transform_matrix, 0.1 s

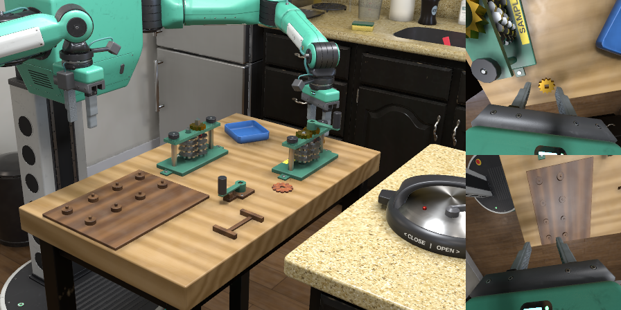R 432 -324 203, 1 0 -100, 100 0 1, 53. L 663 312 48, 1 0 -100, -92 39 -1, 52. Base. Camera 1488 -1197 699, -55 74 -40, 80 60 1
right matrix: -0.001 1.000 0.006 0.432 1.000 0.001 0.000 -0.324 0.000 0.006 -1.000 0.203; gripper: 0.053
left matrix: -0.386 -0.922 0.010 0.663 -0.922 0.386 -0.005 0.312 0.001 -0.011 -1.000 0.048; gripper: 0.052
base: 0.000 0.000 0.000

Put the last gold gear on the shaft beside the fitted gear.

left matrix: -0.387 -0.922 0.010 0.662 -0.922 0.387 -0.005 0.314 0.000 -0.011 -1.000 0.045
